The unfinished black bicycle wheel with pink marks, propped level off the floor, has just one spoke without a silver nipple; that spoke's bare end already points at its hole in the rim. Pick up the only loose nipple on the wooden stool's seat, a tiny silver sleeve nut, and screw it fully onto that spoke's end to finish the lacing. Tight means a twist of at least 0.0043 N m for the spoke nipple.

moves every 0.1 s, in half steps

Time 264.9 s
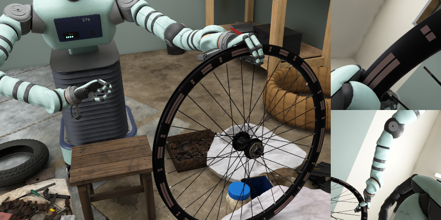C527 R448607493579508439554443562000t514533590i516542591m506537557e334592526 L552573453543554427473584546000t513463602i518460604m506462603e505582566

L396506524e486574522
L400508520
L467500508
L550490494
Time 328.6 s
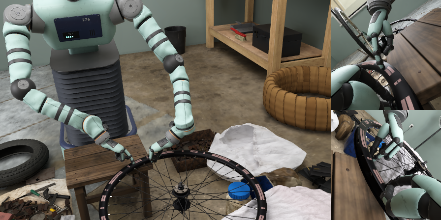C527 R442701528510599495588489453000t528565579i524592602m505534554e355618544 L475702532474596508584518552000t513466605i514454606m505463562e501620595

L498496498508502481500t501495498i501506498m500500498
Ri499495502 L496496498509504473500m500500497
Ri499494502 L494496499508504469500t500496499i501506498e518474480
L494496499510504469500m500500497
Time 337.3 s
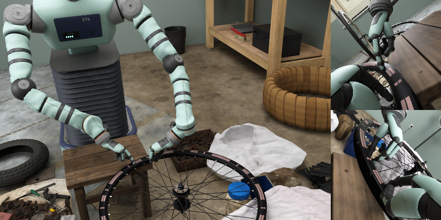C527 R442701528510599495588489453000t528565579i524592602m505534554e356618545 L475702532470595506582522552002t512471605i513450605m505463562e501620595

Lt501494500i501506500
Ri499498500
Lt501495500i501505500
L498496502500500498500t501497499i500503499
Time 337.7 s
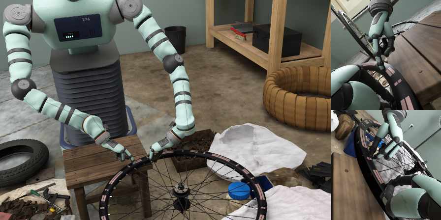C527 R442701528510599495588489453000t528565579i524592601m505534554e356618545 L475702532471595506583522552000t512467605i514454606m505463562e501620595

Ri499496501 L498496500504502485500t501495498i501505498m500500498
Ri500498501 L496496498509504473500t501496498m500500497
L494494499510504469500t501493498i501506498e522472481
L494496499510504469500m500500497
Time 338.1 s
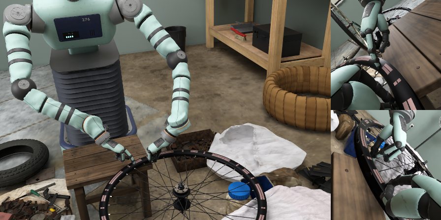C527 R442701528509599495588490453000t528565579i525593601m505534554e356618545 L475702532490599513586502551000t512467605i514457605m505463559e505616594

Ri499497502 L494496499510504467500t501492498
Ri499496502 L494496501510502467500t501491498m500500498
L494496501512502468500t502490497i501506498m500500498
L494498501512504468500i501507498m500500498
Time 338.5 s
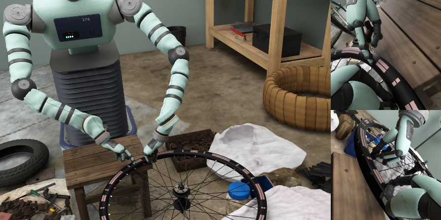C527 R442701528509599495588490453000t528565579i524593602m505534554e356618545 L475703532515597522585476548000t512466605i514457605m505463557e507609587

L494498501510504469500t502490497i501508497m500500498
Ri499495502 L494498501510504469500t502493498i501505498
L496496500506502481500t500498499i500502499m500500501
L498496500501500494500t500501500i500501500
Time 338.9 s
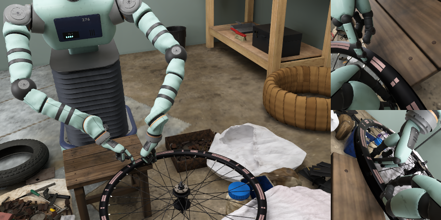C527 R442701528509599495588490453000t528565579i524593602m505534554e356618545 L475703532532591526580459544000t512466605i514455606m505463556e504606580

Lt500502500i500500501
L498496500t500503500i500499500
Lt500503500i500499500
Lt500505500i499492501m500500501
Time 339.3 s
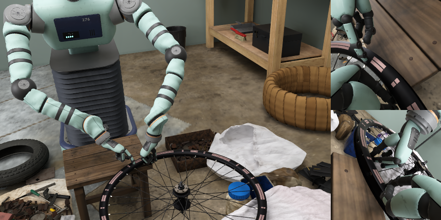C527 R442701528509599495588490453000t528565579i524593602m505534554e356618545 L474703532532591526580459544000t511469605i514455606m505463557e504606580

Lt501506500i499489499m500500503
Ri499495502 Lt501504500i498488499m500500504
Li499492499m500500504
Li499496499
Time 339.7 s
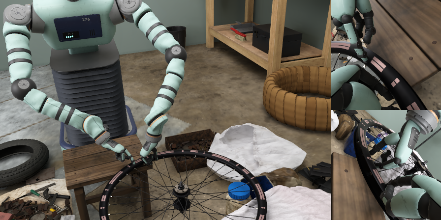C527 R442701528509599495588490453000t528565579i524593602m505534554e356618545 L474702532532591526580459544006t512474605i513447605m505463561e504606580

hold
Li499499500m500500501
hold
Ri499494502
Li500500501
hold
L500498502500500502500t500499500i500501501
R498504502 L502496504498498514500
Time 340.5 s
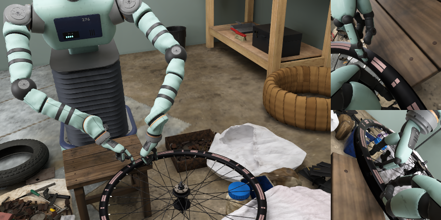C527 R442701528509599495588489453000t528565579i524592602m505534554e356618545 L474702532530592526581461544006t512473605i513447606m506463562e504606580

R500504500 L504494504491498527500
L504494502488496532500
R498506502 L506496503490496531500
Ri499496501 L506498503490496531500
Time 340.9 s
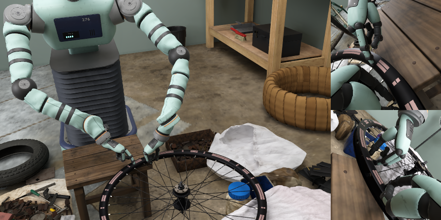C527 R442701528510599495588489453000t528565579i524591602m505534554e356618545 L475702532507598519586485549005t512473605i513448606m505463562e507610587

L504498504488496534500
L504498504488496534500
L504498504490496531500
L504498502490496531500
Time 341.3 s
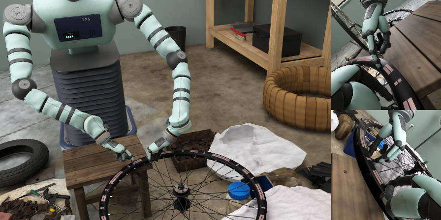C527 R443701528510599495588489453000t528565579i524591602m505534554e356618545 L475702532482598511585510552005t512473605i513448606m505463562e505616594

Ri500496502 L504498502488498532500
L504500504488496532500
L502500504490496531500
Ri500497501 L498498504494498519500
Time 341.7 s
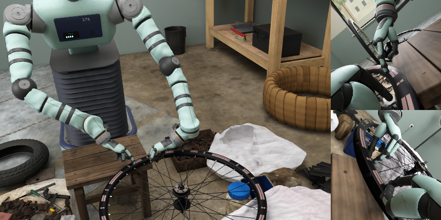C527 R443701528510599495588489453000t528565579i524591602m505534554e356618545 L475702532459591501578535552005t512473605i513448606m505463562e496621592

hold
L498496504500500500500
Lt501501500
Ri500498501
hold
Lt501497500i500505500
